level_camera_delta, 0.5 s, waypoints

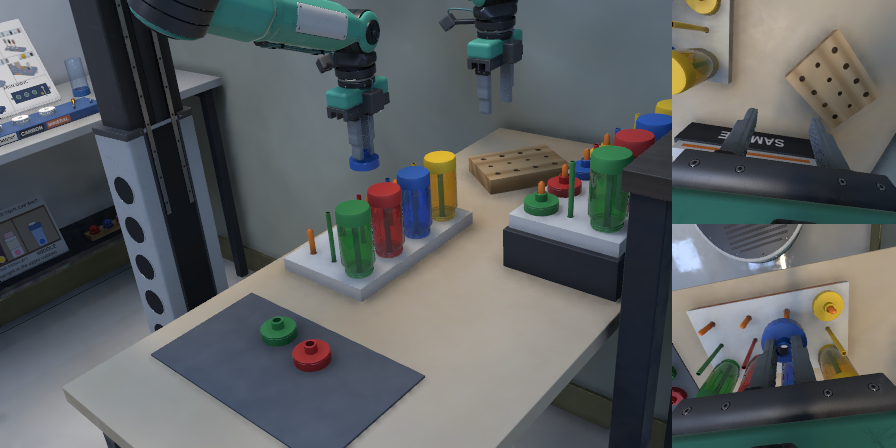R -4 464 1170, -1 100 -1, 69 1 73, 17. L 248 430 1258, 0 100 0, 69 -1 73, 60. Base. Camera 626, -5 46 89, 99 11 0

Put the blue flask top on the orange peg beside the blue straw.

R502547505500500499483 L499500499500500500500 B500500500
